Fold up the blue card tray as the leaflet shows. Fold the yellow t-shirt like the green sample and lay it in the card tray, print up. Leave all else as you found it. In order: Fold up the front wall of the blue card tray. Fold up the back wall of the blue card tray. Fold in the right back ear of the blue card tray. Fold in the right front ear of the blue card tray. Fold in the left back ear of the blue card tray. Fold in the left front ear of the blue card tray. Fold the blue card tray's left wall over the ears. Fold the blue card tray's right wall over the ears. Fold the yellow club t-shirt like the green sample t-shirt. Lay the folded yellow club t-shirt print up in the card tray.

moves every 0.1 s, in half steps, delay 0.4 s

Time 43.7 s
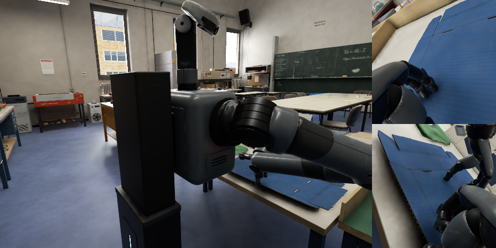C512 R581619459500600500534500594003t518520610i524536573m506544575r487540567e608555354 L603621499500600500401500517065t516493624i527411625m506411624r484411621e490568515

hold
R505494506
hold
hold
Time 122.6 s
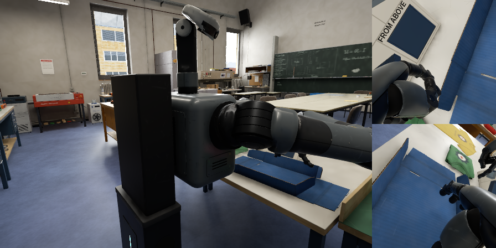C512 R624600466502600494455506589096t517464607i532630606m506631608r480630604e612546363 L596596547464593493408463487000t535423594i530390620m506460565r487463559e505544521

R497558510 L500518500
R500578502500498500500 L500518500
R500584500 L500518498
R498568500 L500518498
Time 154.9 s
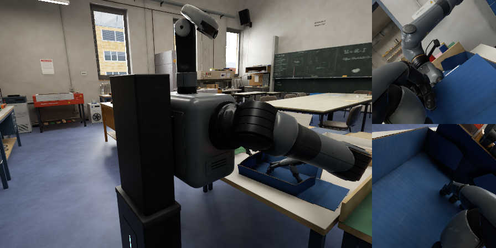C512 R621626473500600501436500577096t517463606i532630606m506631607r480630604e607560377 L593602503529589465442545568024t514489622i524455597m506442600r487451592e481562521

Li500499504m500508502r500499504
Li500498504m500508502r500498504
Li500498504m500508501r500498504
Li500498504m500504503r500498504
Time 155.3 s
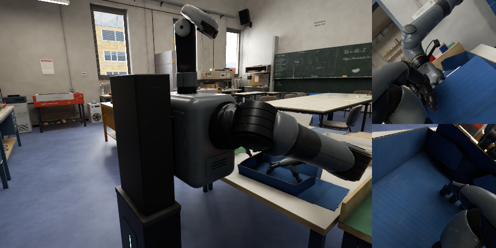C512 R621626473500600501436500577096t517463606i532630606m506631607r480630604e607560377 L593602503529589465442545568032t514492623i524454603m506434607r487449599e481562521

Li500498504m500497505r500498504
Li500498504m500488507r500498504
Li500497504m500487507r500498504
Li500497504m500486506r500498504
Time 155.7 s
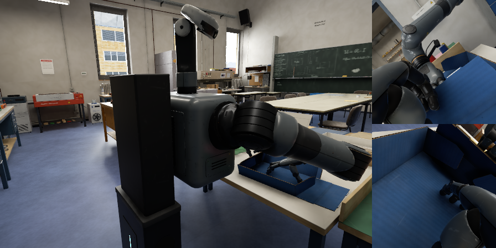C512 R621626473500600501436500577096t517463606i532630606m506631607r480630604e607560377 L593602503530589465443546568030t513493624i524452608m506443610r487447604e481562521

Li500497504m500485505r500497504
Li500496504m500485505r500497504
Li500496504r500497504
Li500496503m500496503r500497504
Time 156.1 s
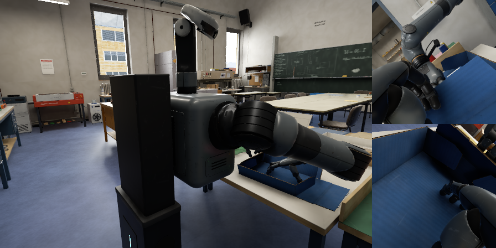C512 R621626473500600501436500577096t517463606i532630606m506631607r480630604e607560377 L593602503529589465442545568034t513493624i524449613m506437616r486445610e481562521

Li500496503m500504502r500496504
L506504499i500496503m500507501r500496503
L506508497505502506500i500496503r500496503
Rm500492504 L506512497509500509500i500495503
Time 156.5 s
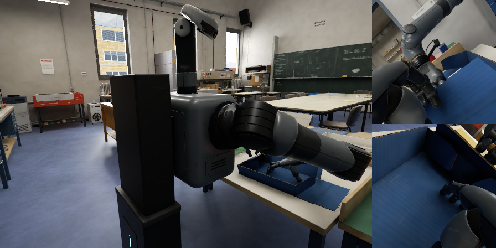C512 R621626473500600501436500577096t517463606i532630606m506631607r480630604e607560377 L593602503529589465442545568042t513493624i524444619m506425620r486441615e481562521

L506514497511500509500i500494503
L506514497511500509500i501492503
L506516495511500511500i501490503e511482505
L506516495511500511500i501488502
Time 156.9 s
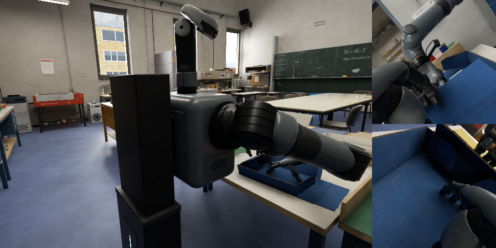C512 R621626473501600501436500577096t517463606i532630606m506631607r480630604e607560377 L593602503528590466442544569042t513494624i525440622m506431621r486436620e482562521

L506516495511500509500i501488502
L506516495509500509500i501489501
L506516495509500509500i501492501
L506518495509500509500i500494500
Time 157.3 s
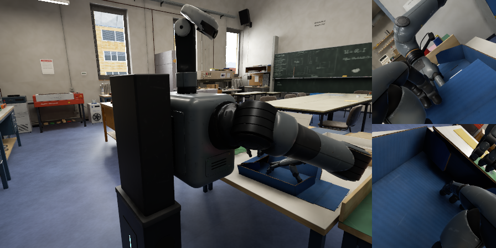C512 R621626473501600501436500577096t517463606i532630606m506631607r480630604e607560377 L593604503522594473440535572043t513494624i525436625m506432621r486435621e484559522

Li500496500
Li500498500
L502520500i500499501
Rm500493505 Li500502502
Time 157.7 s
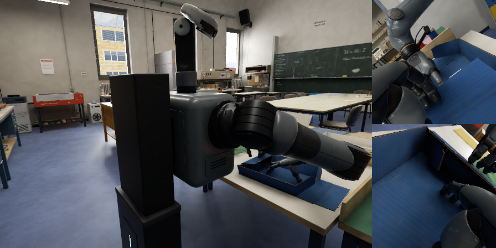C512 R621626473501600501436500577096t517463606i532630606m506631607r480630604e607559377 L593605503517596479438527573045t513494624i525432625m506432621r486435621e485557523

Li499505501
L498514504496502496500i499505501
L497510506489502491500i500503500
Rm500492504 L495504509487500489500i500501500
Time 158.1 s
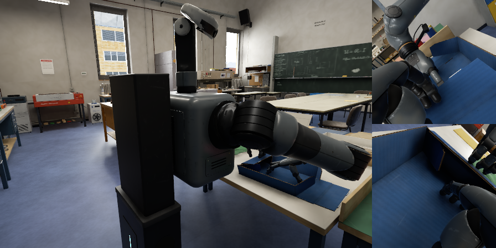C512 R621626473501600501436500577096t517463606i532630606m506631607r480630604e607559377 L594605502516597481437524574044t513494624i525433624m506432621r486435621e486556523

Rt501508506 L495498509485500488500i500499499
R500518498 L495498511480500484500i500495499
L495500511476500480500i501492499
L495500511476500478500i501492500
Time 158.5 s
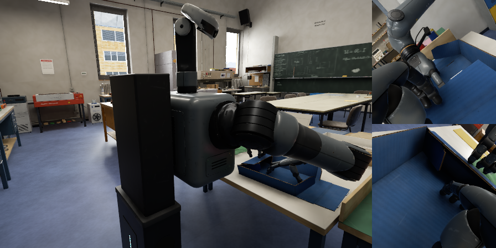C512 R621626473500600501436500577096t516463606i532630606m506632608r480630604e607559377 L594605502519595477439530573043t513494624i525436626m506432621r486435621e485558522

L495500509476500478500i501492501
L495500509474500479500i500496502
L497498508474500479500i500503501e498528484
L497498510476500478500i499508501
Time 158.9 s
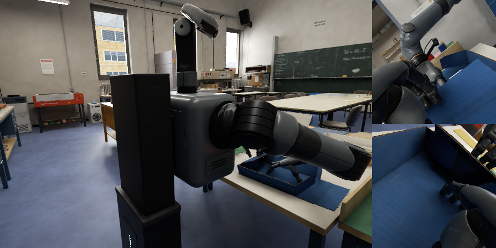C512 R621626473500600501436500577096t517463606i532630606m506631608r480630604e607559377 L592603504530588464443547567044t513494624i525435624m506432621r486435621e481563521

Rt501507506 L499500508478500482500i499508501
L500504504485500490500i499509499
Li499508498
Li500501499
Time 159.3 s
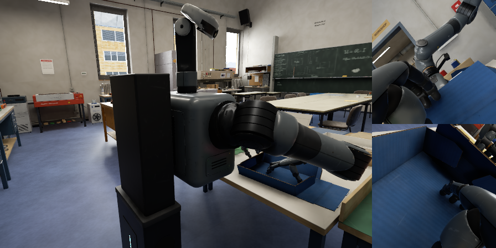C512 R621626473500600501436500577096t517463606i532630606m506631608r480630604e607559377 L591602505542576450451565558047t513494624i526429625m506432621r486435621e479570517

Rt500508506 L502502502i501492500
Li501492500
Lt501502500i501488501m500497501r500499500
R502518496 Lt502509500i502481502m500487503r499492502
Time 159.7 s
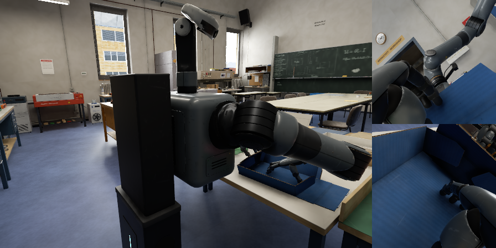C512 R621626473500600501436499576096t517463606i532630606m506631608r480630604e607560377 L591601505550564441459577549041t513494624i525440625m506432621r486435621e480573514

Lt503515499i503469501m500475504r498478503
Lt503516498i503470499m500472502r497469501
Rm500493504 Lm500478500
Lt501506499i501490497m500484499r499485499
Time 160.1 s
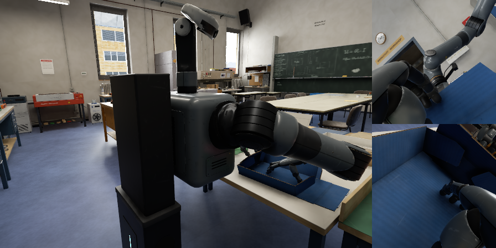C512 R621626473500600501436499576096t517463606i532630606m506631608r480630604e607560377 L590601505549564441459577549045t513494624i525433625m506431622r486434621e480573515

R500518498 Lr499488498
hold
hold
L495498513i500501500m500503500r500502499
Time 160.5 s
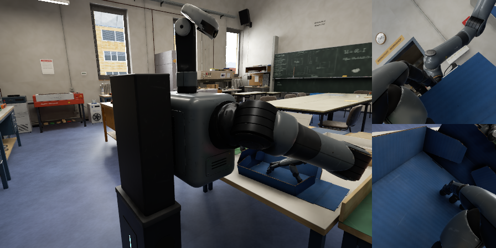C512 R621626473500600501436500576096t517463606i532630606m506631607r480630604e607560377 L590601505550564441459577549090t516509622i528400625m506405625r483409624e480573515

L486492522i499507500m500509500r501509500
Rt500508506m500493503 L483488526i499510500m500512500r501512500
L483488526m500512500r501512500
L475492533500500502500i499507499m500512500r501511500
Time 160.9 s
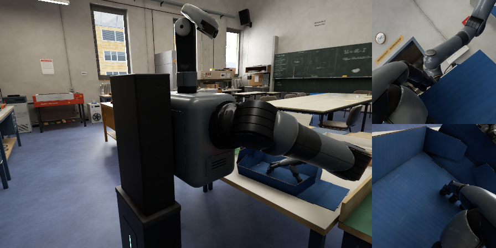C512 R621626473500600501436500577096t517463606i532630606m506631607r480630604e607560377 L590601505549564441458577549096t517514621i529398625m506393625r482394621e480573515

R500518498m500493504 L470494539502500504500i499509499m500512500r501512500
L468494542t500499500i500498499m500503500r500505500e485482514
L472496541504500504500t500487503i500503500m500501499r500503500
L475500535t500498501i500503500m500502500r500502500
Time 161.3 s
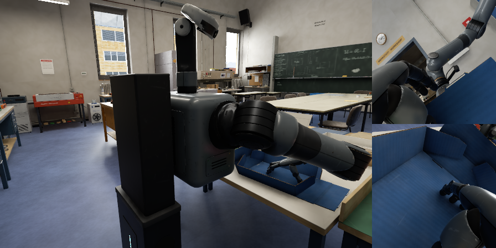C512 R621626473501600501436500577096t517463606i532630606m506631607r480630604e607560377 L587598510549564441459577549090t517513622i528409625m506405625r483406621e478572516

L481504528502500504500t500496501m500505500r500504500
Rm500493505 L483508526502502504500t500494500i500504500r500503500
L484506524504502504500t500487500m500503500
L488512519t500489500
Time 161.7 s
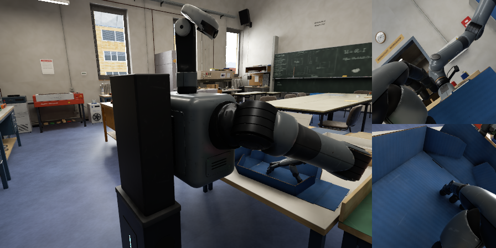C512 R621626473501600501436500577096t517463606i532630606m506631607r480630604e607560377 L580597518548567443457575551081t517510623i527412625m506413624r484415621e474569518

L491520513502500502500t500490499
L495524511t500495500i500504500m500502500
L495522511500500502500t501480499i499512499m500506499
L499514508500500502500t500497500i500499500m500499500
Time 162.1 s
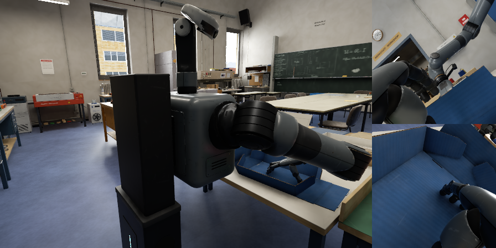C512 R621626473501600501436500577096t517463606i532630606m506631607r480630604e607560377 L575598524546569444456572553066t517500624i527418625m506418624r484419621e473567519

Lt499499500m500498500
hold
Li500498500
Lt500501500
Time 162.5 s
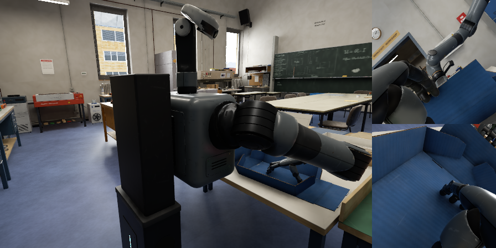C512 R621626473500600501436500577096t517463606i532630606m506631607r480630604e607560377 L573602526546570445455572554049t517488624i526423625m506421624r484419621e474568518

L508506495
L511510491
L513514489
L513512491
